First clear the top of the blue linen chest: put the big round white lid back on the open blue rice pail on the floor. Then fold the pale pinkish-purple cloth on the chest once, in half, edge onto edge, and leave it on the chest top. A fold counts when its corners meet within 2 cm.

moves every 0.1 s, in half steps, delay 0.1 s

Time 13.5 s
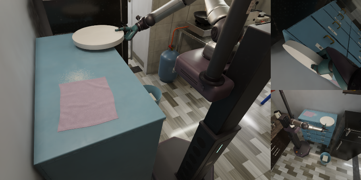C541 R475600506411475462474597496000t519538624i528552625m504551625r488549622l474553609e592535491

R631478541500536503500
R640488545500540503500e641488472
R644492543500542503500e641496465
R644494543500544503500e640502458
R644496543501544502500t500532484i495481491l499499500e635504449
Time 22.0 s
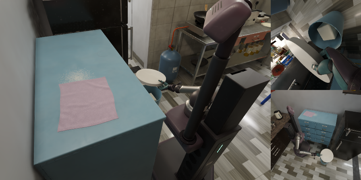C541 R567750567430473567486596523000t516539624i522554625m504551624r489546620l473551609e652691465

Re499520498
R500506500
Ri497485493l502499499
hold
Rr501496498l500499500
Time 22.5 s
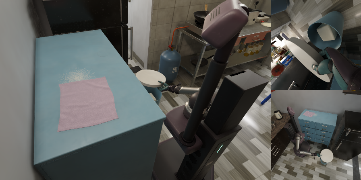C541 R567752567430473567486596523000t516539624i522554625m503550624r488546620l474550608e653695465

Ri499484493l499501500
hold
hold
Ri496486494m502493496r500497498l501500500
R499498498e498484513
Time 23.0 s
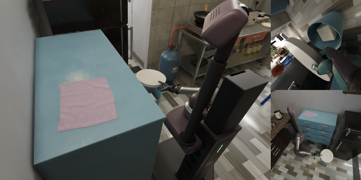C541 R567752567430473567486596523000t516538624i525553625m503550624r489546620l473551608e653695465

Re495470522
Ri497484493m500491495r501496498l499501500e490454535
Re485446538
Re479438544
Rm502492496r500497498e470430551
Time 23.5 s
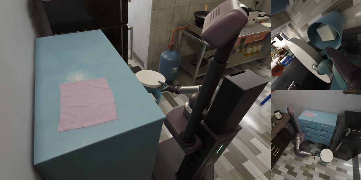C541 R566753567430473567485596523000t516539624i521554625m502550624r489546620l473551608e651687471

Re460424558
Re450420558
Re438422560
Re427426559
Re417430557
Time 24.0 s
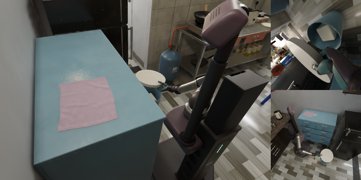C541 R567753567430473567486596523000t516539624i521554625m504551624r488546619l473551608e644674480

R500496500e410436552
R500516503502498496500e410462545
R498554507500494487500e413504537
R495596510499490477500e423548526
R492620512500488472500e432576516
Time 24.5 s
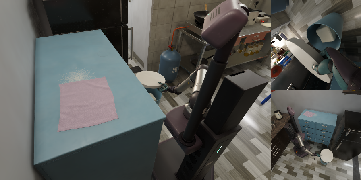C541 R566757567428476566489597523000t516539624i521554625m504551624r488546619l473551608e627664489

R491630511498488470500
R492626509498488473500
R495614507499492477500
R497596503
R499578498501498492500
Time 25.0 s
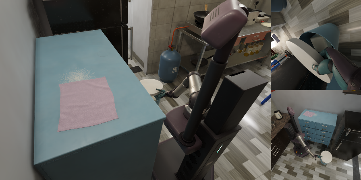C541 R565782569420491560505598521000t516539624i521554625m504551624r488546619l473551608e615680491

R503560495
R508544491
R514526486i498483492m500491495
R516514484
hold
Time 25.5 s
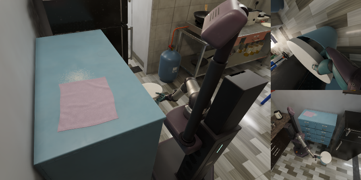C541 R566793568420493559507597521000t514539624i518554625m503551624r488546619l473551608e611691489

Rt498529486i503482492m502493497
hold
hold
R502496496494502500500t498524489i502484493r501498499
R500496494486504496500t499509497i501494498m500497499r500499500
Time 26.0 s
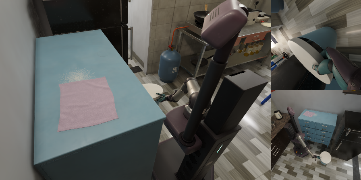C541 R567793567420493559507597521000t514539624i517554625m504551625r488546619l473551608e612692488

R500496494481506493500t500499500i500501500m499501500r500501500l500501500
R500496494479508491500t500497500i500503500m499503500r499503500l500503500
R500498494479508491500t500496500i499505500m500505500r500503499l500505500
R500496497479508491500t500485500i500513500m500514500r499518501l499515501
R500496497478508492500t501477500i502527499m501523500r499533501l499525501
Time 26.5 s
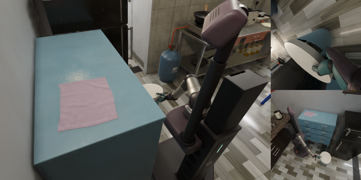C541 R567793567423506564513599507012t514533624i516561625m503558625r487553620l473558609e611684491

R500496497478508492500i504527499m501519500r500529501l500525500
R500496497477508491500i504517499m501514500r501515501l501518499
R500496497478508490500i502503501r501504501l502515497
R499496498478508490500t500499500i502497501l502511497
R502496499479510491500i501496501l501505498
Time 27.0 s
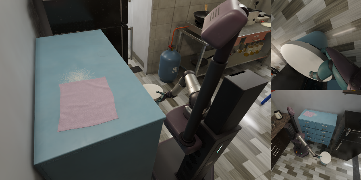C541 R567794566427520566519598492054t515513624i521585625m504580625r487581622l474591607e605678493

R499496498479510491500i501496500l500497501
R502496499479510491500l498495502
R502498499482508491500l498495502
R503498497486506493500l500494501
R505498496l500494501
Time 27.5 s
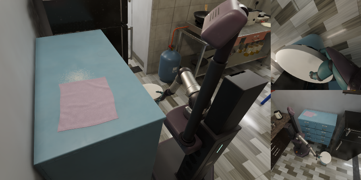C541 R567794566432532566524595478052t515513624i522581625m504580625r487581622l472586609e596673495

R508498494i499500500l500495501
R514500486497500500500l500497501
R522502476
R530504470
R531504469i500499500
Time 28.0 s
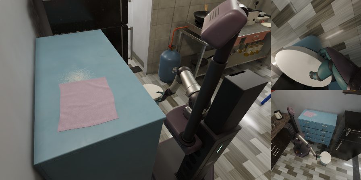C541 R570795564433534566524594476052t515513624i521581625m504580625r487581622l472582610e596672495

R526508472
R519512479l500501499
R511520485
R506530492r500499499
R503536497l500501500
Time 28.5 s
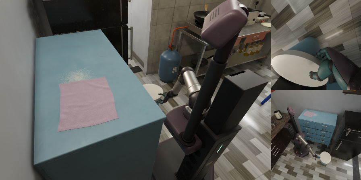C541 R574797560433534566524594476052t515513624i521581625m504580625r487581622l473582609e602672495

R502540499
R500542497
R502540496
R508534491
R516528484r500500501
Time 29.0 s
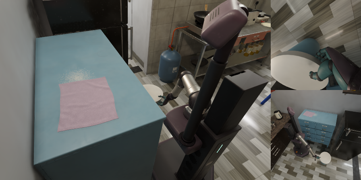C541 R574805560433534566524594476052t515513624i521581625m504580625r487581621l473583609e601680493

R528516471
R537496463
R539452459498496501500
R533408462495490504500
R516378463495478507500
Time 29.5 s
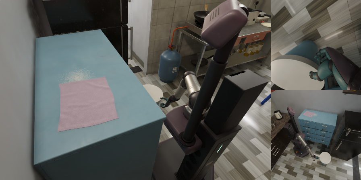C541 R580805554433534565524594476052t515513624i521580625m504580625r487581622l473583609e608680492

R500376463495470507500
R495408470498472504500
R495446481500482503500
hold
hold
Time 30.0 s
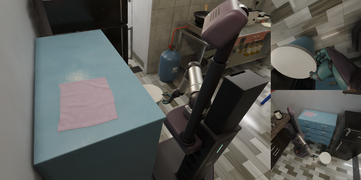C541 R580787548423533554525594477052t515513624i521580625m504580625r487581622l473583609e611660494

hold
hold
hold
hold
hold
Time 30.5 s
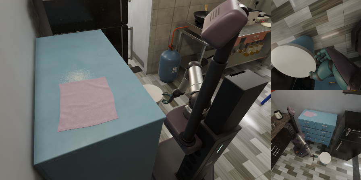C541 R580786548422533553525594478052t515513624i521580625m504580625r487581622l473583609e611659494

R500500500
hold
hold
hold
R486462486501484502500
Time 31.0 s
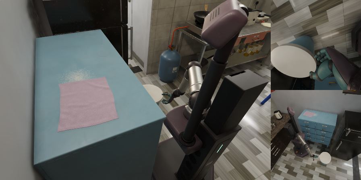C541 R580786548422533553525594478052t515513624i521580625m504580625r487581622l473583609e611660494

R468428475500468503500
R456398466503456503500e462410498
R452392462501450502500e454406495
R452394462503448500500e453408490
R455398465503446497500
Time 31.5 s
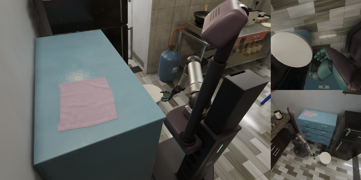C541 R573772543412532535528595485052t515513624i521580625m504580625r487581622l473583609e607649494

R454402468505446496500
R454404468505448493500
R454404468506448492500
R454404468507448489500
R454404468508448488500
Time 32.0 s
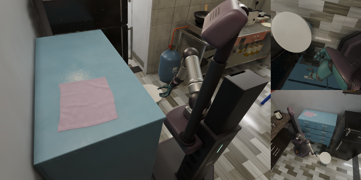C541 R564753535406535504535594499052t515513624i521580625m504580625r487581622l473583609e597632491

R454406468510450487500
R454408471510450487500
R456410469510452484500
R457414474511452483500
R458418472513452481500
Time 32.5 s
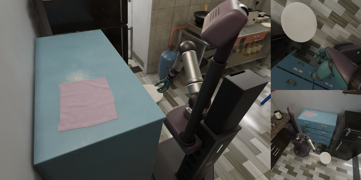C541 R555734528415546473542589519052t515513624i521580625m504580625r487581622l473583609e584614481

R458418472514454480500
R457416471517454480500
R456414469519454479500
R454414468520456480500
R456416469520456480500
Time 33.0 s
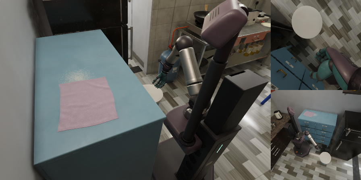C541 R547719521434560456544579542052t515513624i521580625m504580625r487581622l473583609e574602469

R459420470522456479500
R460422471522458479500
R460422471524458479500
R457420468524458479500
R456416466526458481500
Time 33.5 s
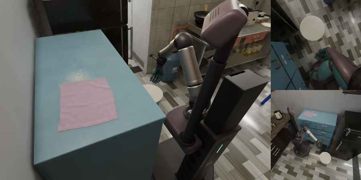C541 R540704515457575450539565565052t515513624i521580625m504580625r487581622l473583609e568591453

R456414464527460482500
R456414464528460484500
R458414462530460485500
R456414464531460487500
R459418464532460486500
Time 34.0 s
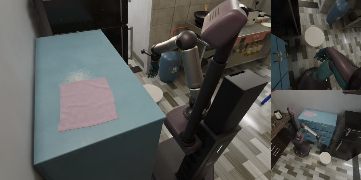C541 R533690510477587456526549583052t515513624i521580625m504580625r487581622l473583609e567584440

R460422465532462486500
R462422464532462486500
R461420463534462487500
R459416461533462490500
R459418461533464493500
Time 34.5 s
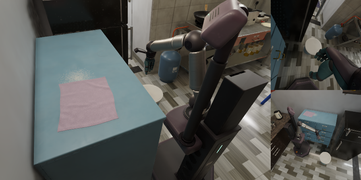C541 R526674503495596473506527596052t515513624i521580625m504580625r487581622l473583609e572578425

R470440470525474495500
R483464483
hold
hold
hold
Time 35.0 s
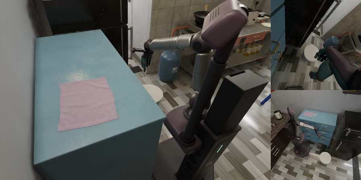C541 R521665500501599486493514599052t515513624i521580625m504580625r487581622l473583609e578576417

hold
hold
hold
R506500498
hold
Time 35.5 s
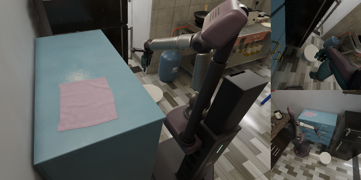C541 R521665500501599486493514599052t515513624i521580625m504580625r487581622l473583609e578576417

hold
R504498499
hold
hold
R503496500
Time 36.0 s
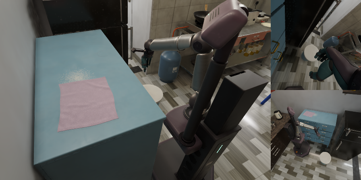C541 R521666499501599486493514599052t515513624i521580625m504580625r487581622l473583609e578576417

R503492500e497494497
R503484500e497486497
R502474499e497474497
R502464499e499464498
R502454499e499454498
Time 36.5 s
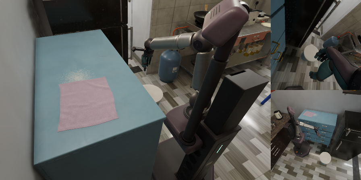C541 R521663500501599486493514599052t515513624i521580625m504580625r487581622l473583609e578574417

R502446499e500448500
R502436499e503444497
R504430499e506442498
R504430499e505442496
R503436500e502442499
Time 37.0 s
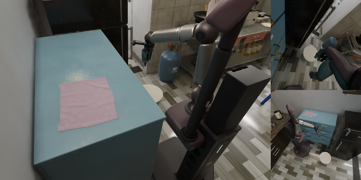C541 R521652500501599486493514599052t515513624i521580625m504580625r487581622l473583609e578564417

R502440499e500442500
R502442499e500442500
R502440499e500442500
R504442499e500442500
R503440500e500442500
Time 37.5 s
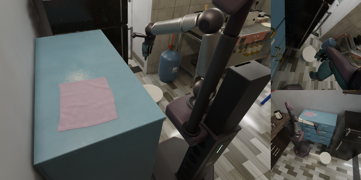C541 R521640500501599486493514599052t515513624i521580625m504580625r487581622l473583609e579553416

R504442499e500442500
R503440500e500442500
R502442499e500442500
R502442499e500442500
R503444497e500442500
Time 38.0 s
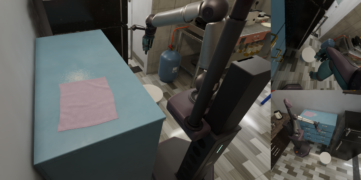C541 R521628500501599486493514599052t515513624i521580625m504580625r487581622l473583609e579540416

R504440499e500442500
R504440499e500442500
R503442500e500442500
R502440499e500442500
R502442499e500442500
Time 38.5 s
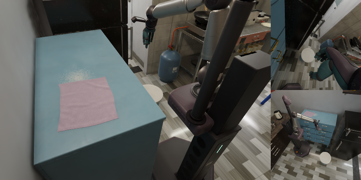C541 R521617500501599486493514599052t515513624i521580625m504580625r487581622l473583609e579528417

R503438497e502442499
R504442499e500442500
R504440499e500442500
R504440499e500442500
R503440500e500442500
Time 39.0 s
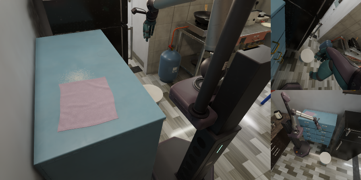C541 R521606500501599486493514599052t515513624i521580625m504580625r487581622l473583609e579519416

R502442499e500442500
R502444499e500442500
R504442499e500442500
R504440499e502442499
R504440499e500442500
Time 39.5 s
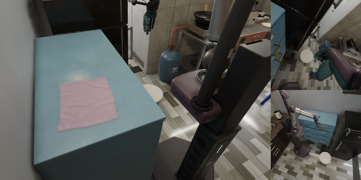C541 R521595500501599486493514599052t515513624i521580625m504580625r487581622l473583609e579508417

R503440497e500442500
R503442497e500442500
R504444499e497442500
R504450499e496442501
R503458500e494448502
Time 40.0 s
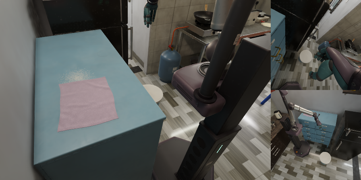C541 R521584500501599486493514599052t515513624i521580625m504580625r487581622l473583609e579497416

R502470499e497462503
R504480499e498476501
hold
hold
hold
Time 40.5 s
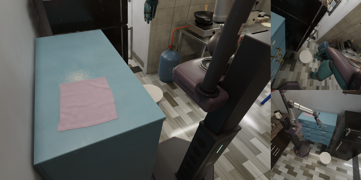C541 R521580500501599486493514599052t515513624i521580625m504580625r487581622l473583609e578490417

hold
R482500457501486502500t500504500i500496500m500496500r500496499l500496500
R463502416503474503500t501508499m500498500
R446504380504464502500t500504500m500497500
R443504367504460502500t501510499i500495500m500497500r500499500
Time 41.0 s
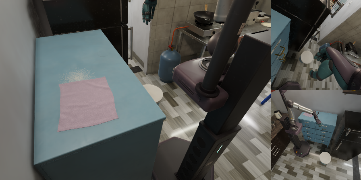C541 R518580493501599487485514598044t515518624i521577625m504578625r487578621l473579609e580489415

R441506364504460502500t500499500i501500500m500500501
R439508363503460503500m500500501
R439508363503460503500i500502500
R439506363503458503500
R439506363503458503500m500500499
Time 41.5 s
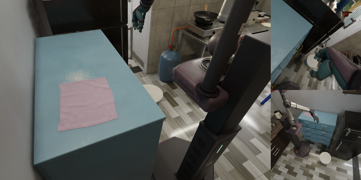C541 R506582467503599490460510591043t515518624i521576625m504577626r487577621l473579609e587488410

R441506362503458503500
R441506362503458503500t500499501
R441508362503458503500
R439508363503458503500
R439508363503460503500
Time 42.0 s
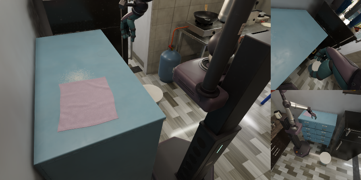C541 R494583440504600494435508576044t515517625i521576625m504577625r487577621l473579609e589488409

R439506363501460504500
R439506363501460504500
R439508363503458503500
R441508364503458503500
R439508363503458503500
